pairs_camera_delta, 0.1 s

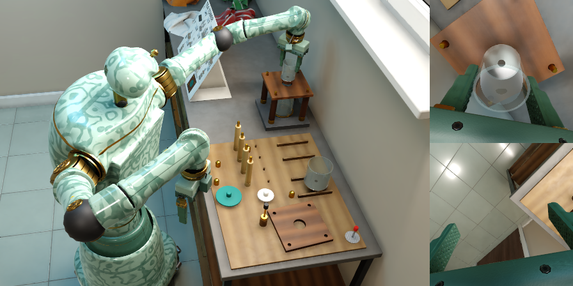R -56 157 1228, -3 72 70, 41 -63 66, 110. L 295 -305 1828, -3 71 71, -82 -42 39, 57. Base. Camera 1314, 3 -71 -70

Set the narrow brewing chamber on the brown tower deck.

R: position x=+0 y=+0 z=+0 | L: position x=+0 y=+3 z=+3 grip=-11 | base forward=+0 left=+0 turn_left=+0.0
